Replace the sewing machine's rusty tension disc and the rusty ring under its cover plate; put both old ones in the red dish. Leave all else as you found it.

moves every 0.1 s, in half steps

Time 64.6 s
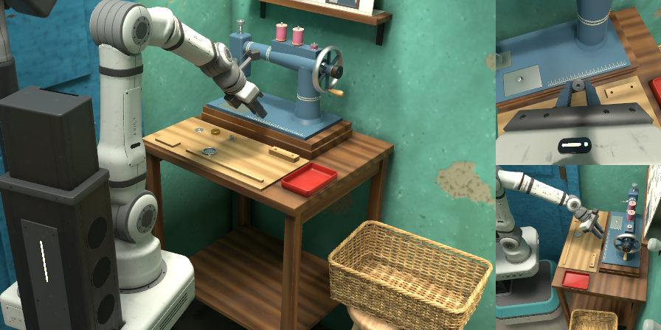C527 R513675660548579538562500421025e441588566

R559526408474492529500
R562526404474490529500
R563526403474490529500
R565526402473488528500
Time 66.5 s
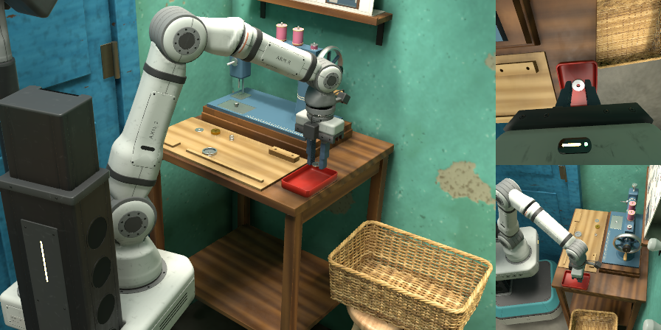C527 R546687610500600500576500435025e467594573

R500510500
R500520500
R500534500
R500538500
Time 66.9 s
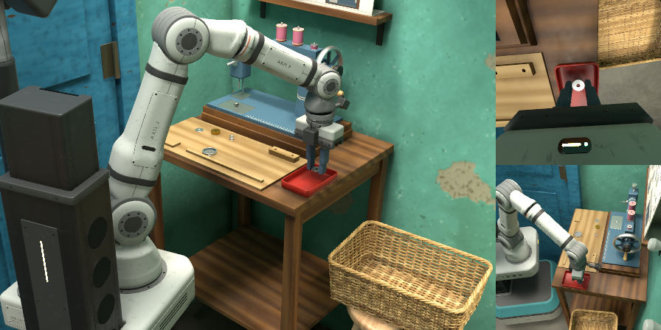C527 R545692610500600500576500435025e468594574

R500536500
R500526500
R500516500
R500512500
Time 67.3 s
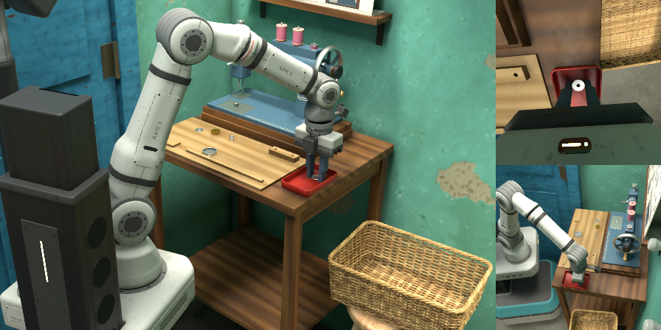C527 R546696610500600500576500435025e470595575

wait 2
R500504500
R500500500
hold
R500500500500500500510
R500500500500500500507
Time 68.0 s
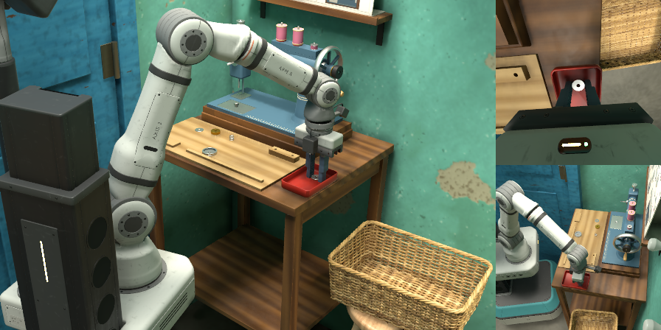C527 R546696610500600500576500435027e470595575

hold
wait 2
R500498500
hold
R500496500
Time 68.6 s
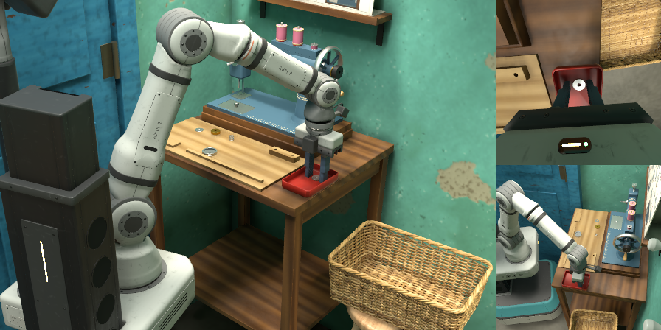C527 R546696610500600500576500435032e470595575

hold
hold
hold
R500500500500500500469
hold
